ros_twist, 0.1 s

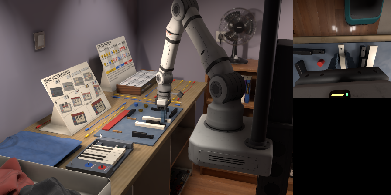R 394 -278 23, 1 -1 -100, -2 100 -1, 26. Base. Camera -66 1389 718, 30 -90 -32, -95 -32 0

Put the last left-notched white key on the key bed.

twist: {linear: {x: 0.001, y: 0.000, z: -0.004}, angular: {x: 0.00, y: 0.00, z: 0.00}}
gripper: {position: 0.000}
cmd_vel: {linear: {x: 0.000, y: 0.000}, angular: {z: 0.00}}
